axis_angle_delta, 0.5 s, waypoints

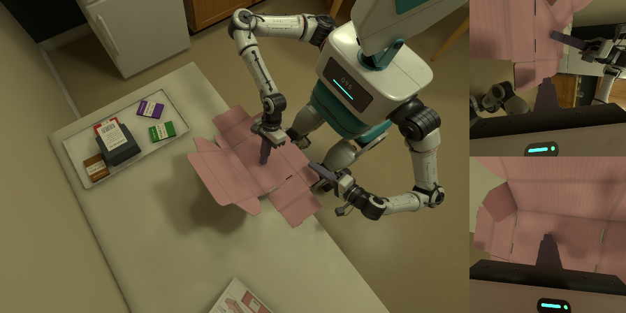R 466 5 801, 29 31 -90, 5 -95 -31, 0. L 329 129 826, 9 -93 -35, 18 -33 92, 0. Base. Camera 794 265 1808, -22 -31 -92, -83 56 1

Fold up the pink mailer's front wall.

right position: -0.4 -0.1 -0.6; rotation: 0.43 0.88 0.21 19.3; gripper: 0.0
left position: -4.1 -1.9 -6.3; rotation: -0.85 0.43 0.31 21.5
base: 0.0 0.0 0.0
